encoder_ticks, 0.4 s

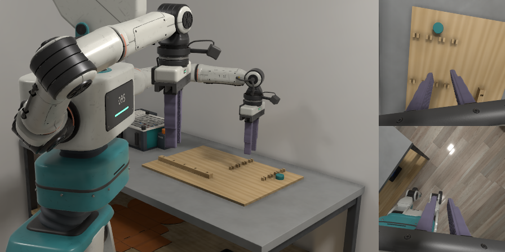R joints 136 44 -98 113 -50 100 -110, 329 -174 1189, 0 0 -100, 0 -100 0, 26. L joints 88 78 -89 82 -90 89 -11, 434 537 947, -1 -1 -100, -25 -97 1, 41. Torso joints 390. Base. Camera 589 -1196 1521, -21 94 -27, 98 22 2
3600,2553,936,3334,1480,3186,797,26,3052,2932,1031,2977,1026,3065,1928,41,390,0,0,2048

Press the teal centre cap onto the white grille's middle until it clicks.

3600,2553,936,3334,1482,3187,797,26,3044,2714,1000,2735,1035,3020,1793,44,390,0,0,2048
